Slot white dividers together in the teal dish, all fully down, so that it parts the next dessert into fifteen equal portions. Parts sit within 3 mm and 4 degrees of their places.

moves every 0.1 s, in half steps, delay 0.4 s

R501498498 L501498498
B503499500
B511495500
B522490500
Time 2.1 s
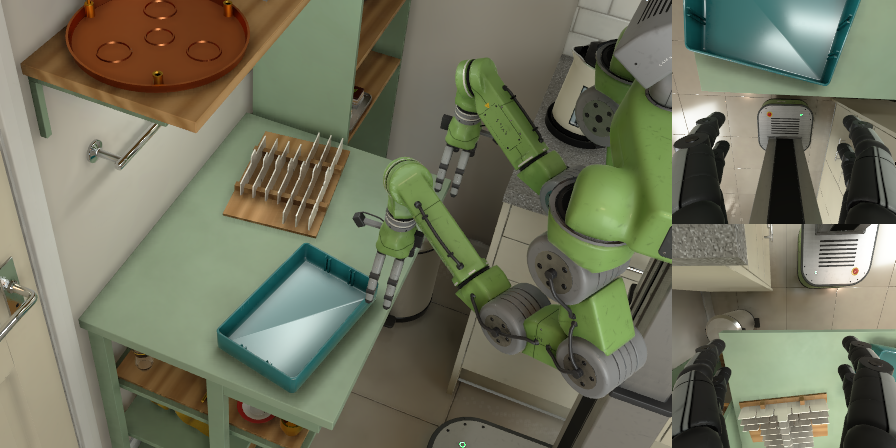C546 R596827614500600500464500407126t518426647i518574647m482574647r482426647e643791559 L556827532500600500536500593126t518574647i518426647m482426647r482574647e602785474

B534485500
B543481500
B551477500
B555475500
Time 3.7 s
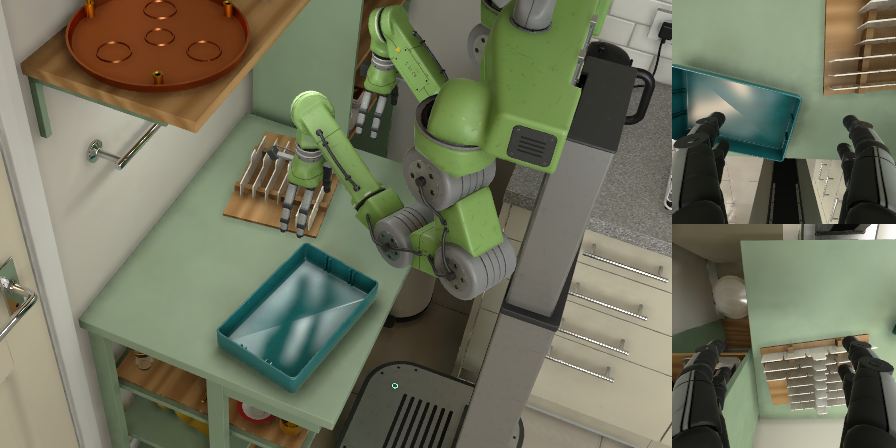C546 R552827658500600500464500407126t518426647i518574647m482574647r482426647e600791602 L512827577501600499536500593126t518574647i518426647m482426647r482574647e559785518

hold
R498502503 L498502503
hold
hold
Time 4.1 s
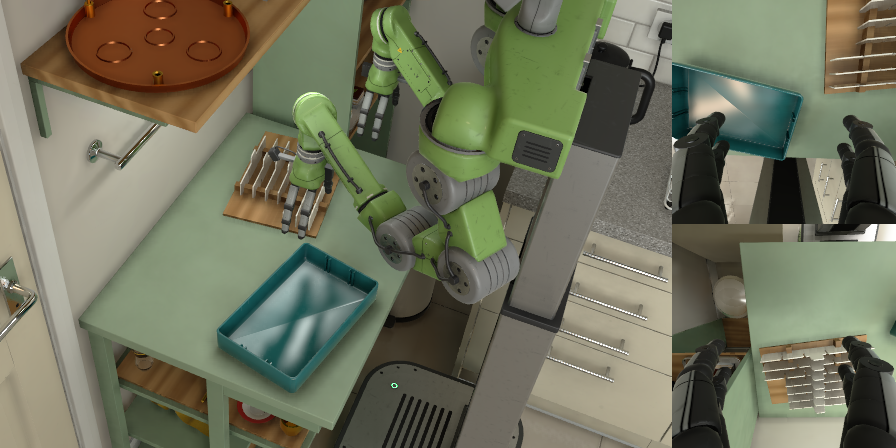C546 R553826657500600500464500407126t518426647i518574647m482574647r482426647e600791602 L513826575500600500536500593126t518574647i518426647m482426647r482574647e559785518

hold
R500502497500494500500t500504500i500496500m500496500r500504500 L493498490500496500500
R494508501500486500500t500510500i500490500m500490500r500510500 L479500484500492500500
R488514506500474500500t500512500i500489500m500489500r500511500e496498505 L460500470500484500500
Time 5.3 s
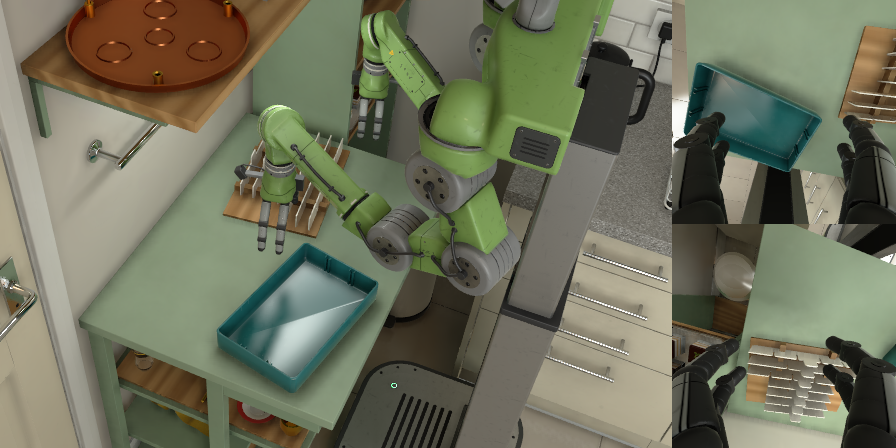C546 R548833659500600500501500400092t518444647i518552647m482552647r482448647e597792605 L495827561501600500512500599126t518574647i518426647m482426647r482574647e554784516

R485520506502460501500t500509500i500488500m500488500r500512500 L458498423499474502500
R484520505502460501500t500509500i500488500m500488500r500512500 L463498422499474502500
R484518505502462501500t500509500i500487500m500487500r500513500 L467498420499472502500
R485520506500462500500t500512500i500487500m500487500r500513500 L471500418499472502500
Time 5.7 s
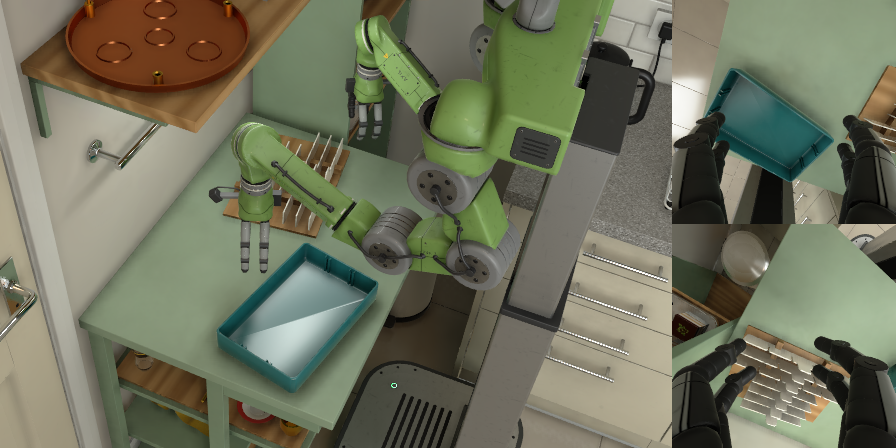C546 R544837661501600500529500404070t518453647i518539647m482539647r482461647e595793607 L485827547501600501493499600126t518574647i518426647m482426647r482574647e551784514

R485520506500460500500t500512499i500487499m500487499r500513499 L475500416499474502500
R485520506500460500500t500513499i500488499m500488499r500512499 L483498417500474500500
R485520506502460501500t500513500i500494500m500494500r500506500 L488498413498474499500
R485520506502462501500t500512500i500495500m500495500r500505500 L493498412497474500500
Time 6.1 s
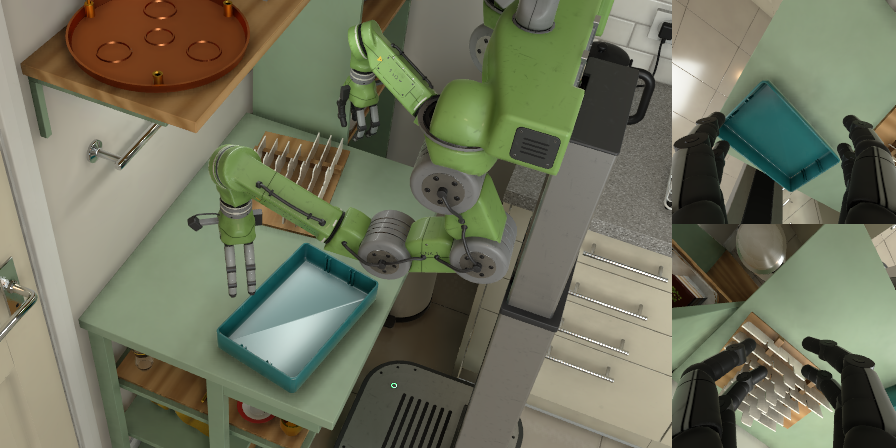C546 R541842662500600500554500416043t518465647i518524647m482524647r482476647e594794608 L478827531501600501474499597126t518574647i518426647m482426647r482574647e549784511

R485518506500462503500i500499500m500499500r500501500 L496500412499474502500
R486520505499460502500t500507497i500487495m500487495r500513495 L502500414499474502500
R485520506500460500500t500502500i500499500m500499500r500501500 L503498412500474500500
R484520508500460500500t500503499i500495498m500495498r500505498 L509498412498472499500
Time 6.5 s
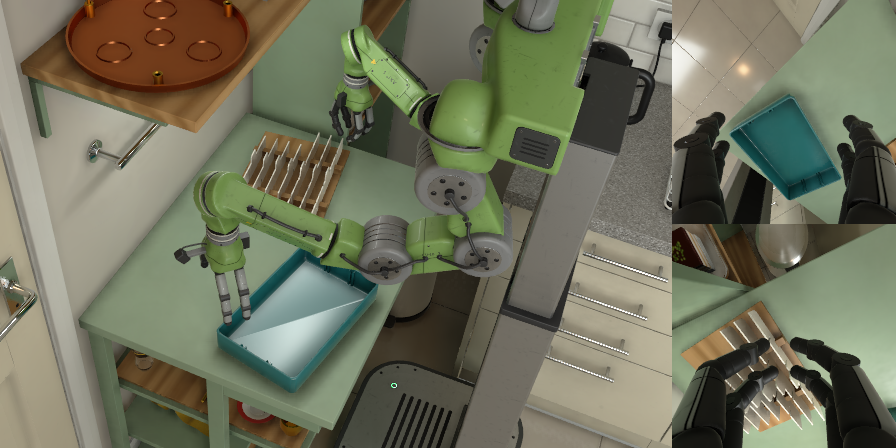C546 R537846664500600500576500435017t518481647i518514647m482514647r482486647e591794610 L474827513501600501456500590126t518574647i518426647m482426647r482574647e548784507

R485520506502462501500t500510497i500488495m500488495r500512495 L513500412498472499500
R489516504502470501500t500499501i500503501m500503501r500498501 L519500414497474500500
R493510502502480501500t500503499i500496498m500495498r500505498 L521500416499474502500
R499504502500490500500t500497502i500508503m500506502r500494502 L525498416500474500500
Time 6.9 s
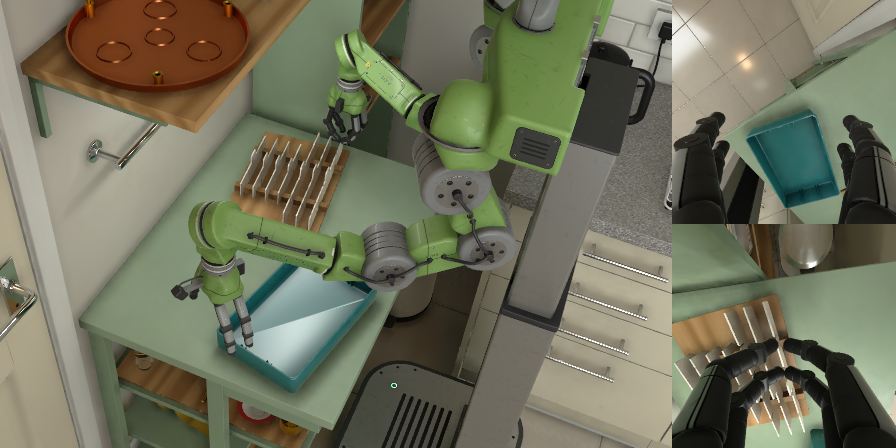C546 R534851665500600500591499459006t518487646i518509645m482509645r482491645e589795612 L475827495500600501440499580126t518574647i518426647m482426647r482574647e548784503

L527498420498474499500
L523500440498480499500
L516500462498488499500
L509500484
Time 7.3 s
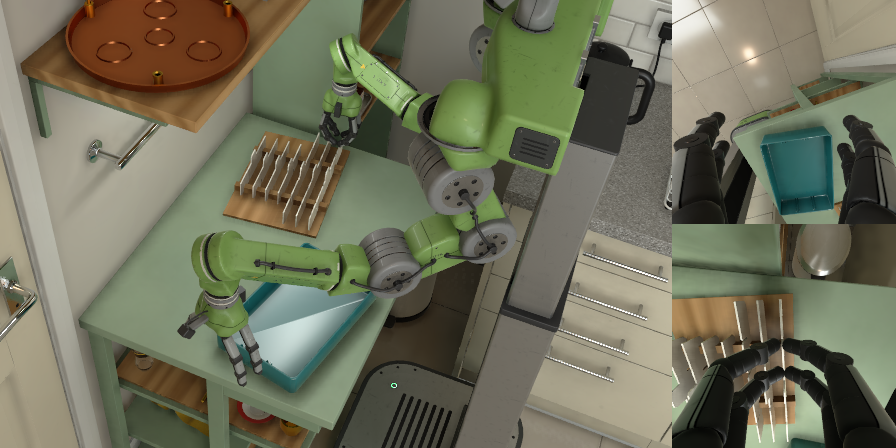C546 R532853666500600500597500474000t518490645i518506644m482507645r482493645e588795613 L478827478500600502426499567126t518574647i518426647m482426647r482574647e549784500

L504498495
L503498500499500502500
hold
hold
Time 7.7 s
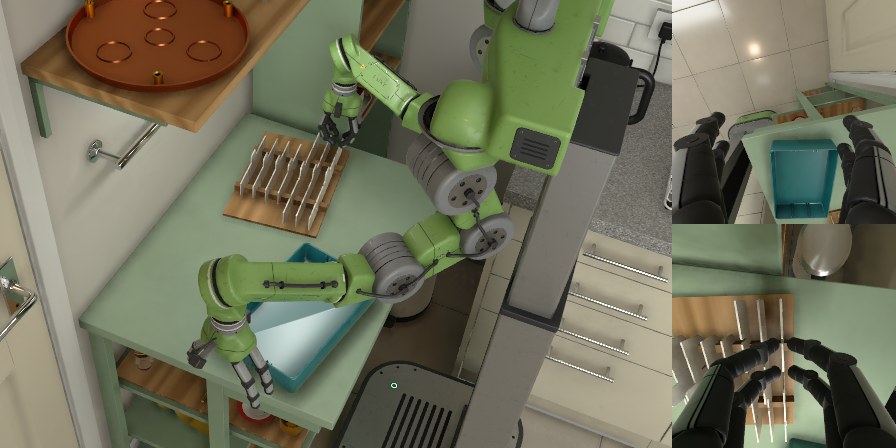C546 R532853666500600500597500474008t518488647i518512646m482512646r482488646e588795613 L482827468501600501420500559126t518574647i518426647m482426647r482574647e550784498

hold
hold
hold
R503498500
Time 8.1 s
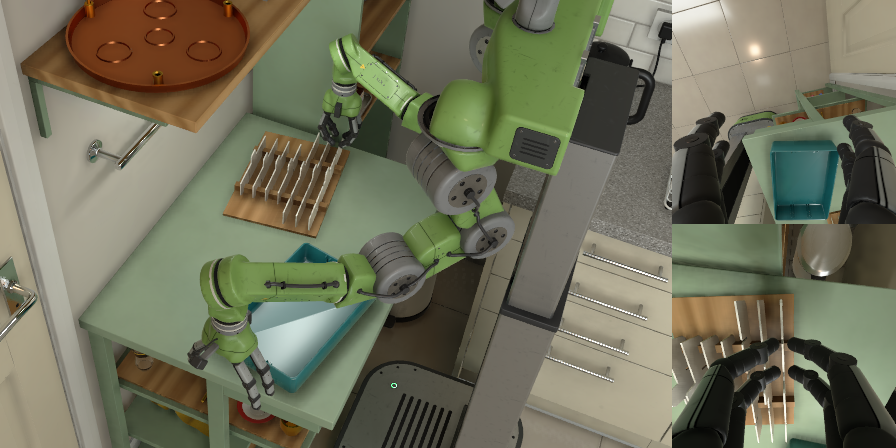C546 R532853666500600500597500474008t518488647i518512646m482512646r482488646e588795613 L482827468500600501420500559126t518574647i518426647m482426647r482574647e550784498

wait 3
R500516503
R499534504
R498550503e498508503 Le500502500
R500554503500500503500e500510500
R502544501
R503526500t500503500i500498500m500498500r500502500
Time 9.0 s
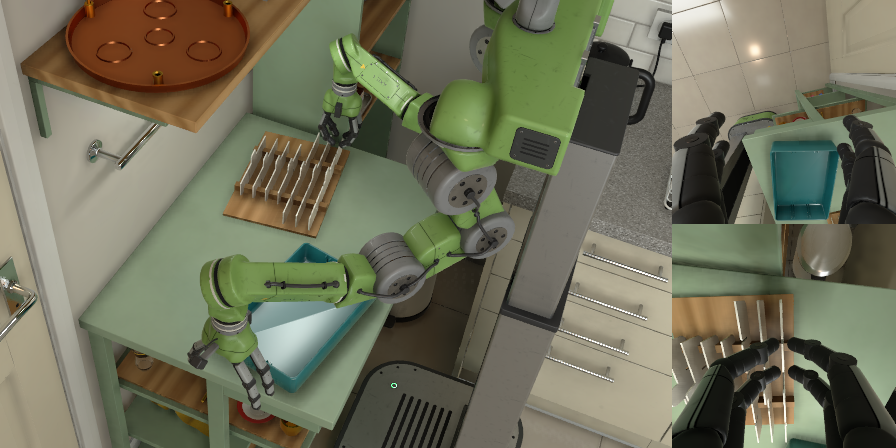C546 R532855667500600500597500474008t518488647i518512646m482512646r482488646e587796614 L482827468500600501420500559126t518574647i518426647m482426647r482574647e550784498

R501514498t500505500i500496500m500496500r500504500
Rt500505500
Rt500505500i500496500m500496500r500504500
R503500500t500500499i500495500m500496500r500504500
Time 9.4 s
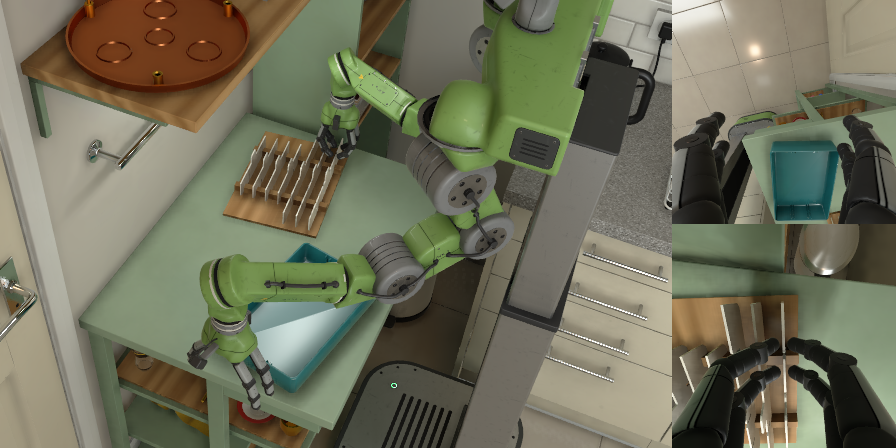C546 R531865667500600500597500474008t518488647i518512646m482512646r482488646e587798614 L482827468500600501420500559126t518574647i518426647m482426647r482574647e550785498

Rt500499500i500501500m500501500r500504500
Rt500512494i500484492m500484492r500515492
Rt500525487i500469480m500469481r500531480
Rt500531480i500459468m500459469r500540468
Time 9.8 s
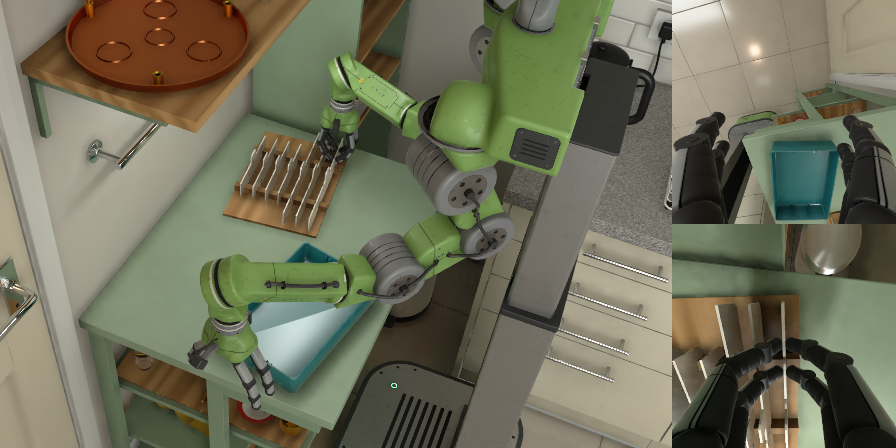C546 R531866667499600500597501474000t518492647i518509647m482509647r482492647e587798614 L482827468500600501420500559126t518574647i518426647m482426647r482574647e550785498

R500492500r500539470
R500484500
R502476501t500528481r500538471 L503498500
R503472500
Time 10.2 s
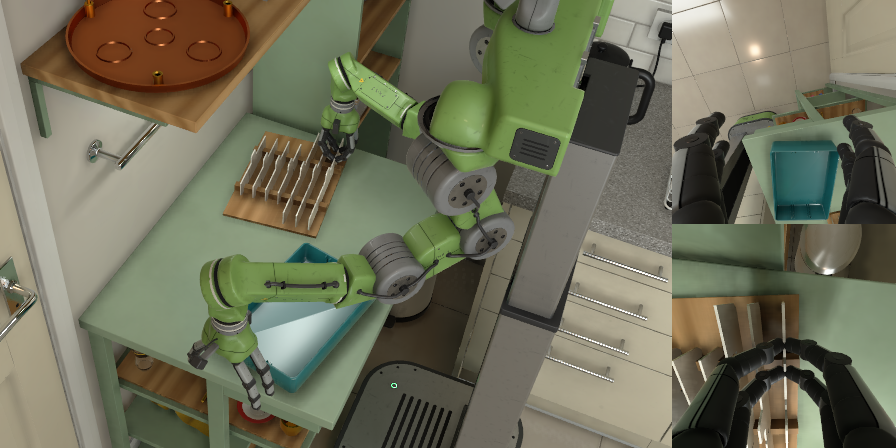C546 R531867667499600500597501474000t518495646i518507646m482507646r482495645e587798614 L482827468500600501420500559126t518574647i518426647m482426647r482574647e550785498

R500460500
R501452498
R503446500
R503448500
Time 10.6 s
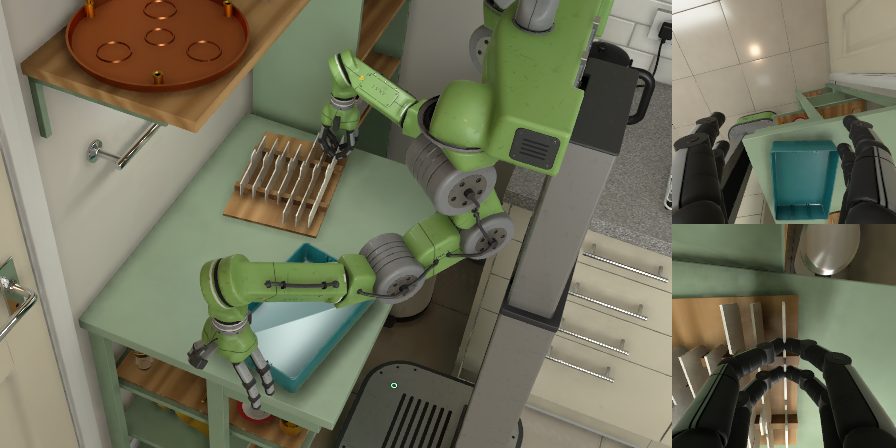C546 R531863667499600500597501474000t518495646i518507646m482507646r482495645e588797613 L482827468500600501420500559126t518574647i518426647m482426647r482574647e550785498

R500456500
R503468500
R503482500
hold
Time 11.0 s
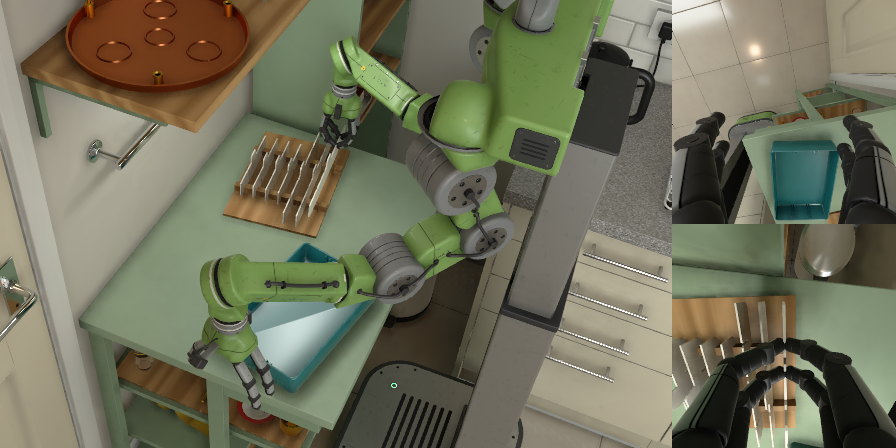C546 R531853667499600501597501474000t518495645i518507646m482507646r482495645e588794613 L482827468500600501420500559126t518574647i518426647m482426647r482574647e550785498

hold
R500500487500500497500
R500500467498502496500
R501498433498506496500
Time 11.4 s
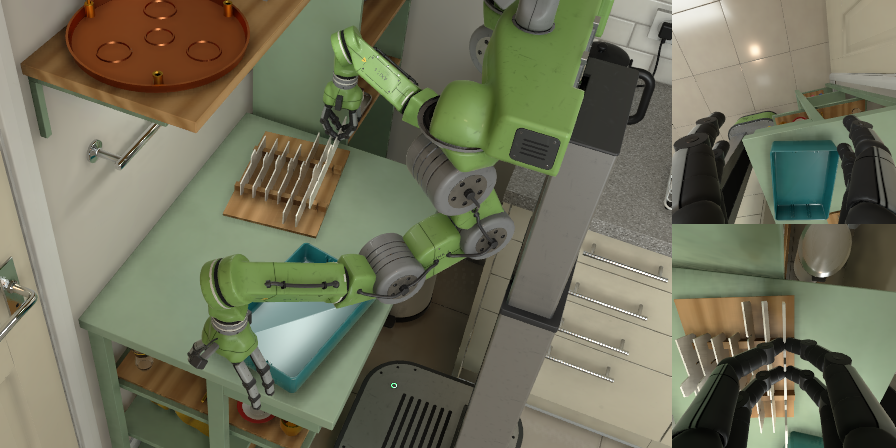C546 R532848667499600500597501474000t518495645i518507646m482507646r482495645e588792614 L482827468500600501420500559126t518574647i518426647m482426647r482574647e550785498

R502498404498508499500
R503498390500508500500
R504500388500510500500
R504500388498510499500
